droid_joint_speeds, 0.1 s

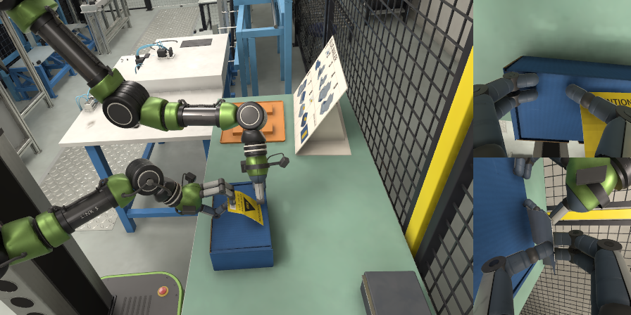R joints -34 -12 106 -18 -63 33, 533 -37 152, 97 7 -25, 25 1 97, 0, tips 0 -6 128, 12 6 130, -12 6 130. L joints -12 24 67 39 -83 98, 600 39 81, 2 1 -100, -2 -100 -1, 34, tips 0 26 130, 12 -25 131, -12 -25 131. Torso joints 743. Base. Camera 581 -629 788, -4 77 -64, 99 -3 -10

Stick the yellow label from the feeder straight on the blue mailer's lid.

[0.00, 0.00, 0.00, 0.00, 0.00, 0.00, 1.00, 0.000, 0.000, 0.000, 0.000, 0.000, 0.000, 0.000, 0.000, 0.000, 0.00, 0.00, 0.00, 0.00, 0.00, 0.00, 0.72, 0.000, 0.000, 0.000, 0.000, 0.000, 0.000, 0.000, 0.000, 0.000, 0.000, 0.000, 0.000, 0.00]
